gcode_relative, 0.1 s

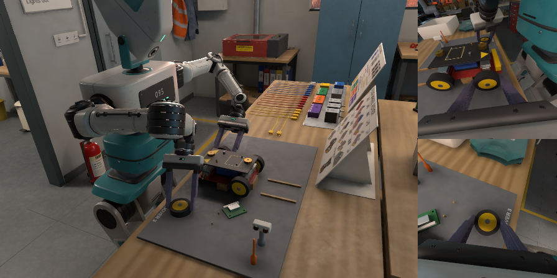R 292 -163 30, 15 -55 -82, -96 -26 0, 71. L 306 166 52, -1 -82 -57, -100 2 0, 70. Base. Camera 732 -789 658, -41 79 -46, 90 43 -5

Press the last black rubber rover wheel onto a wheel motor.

T1 G91 G1 X-0.1 Y0.8 Z11.5 A1.5 B0.0 C-0.5 S60.8
T2 G91 G1 X0.0 Y0.0 Z0.0 A0.0 B0.0 C0.0 S60.3
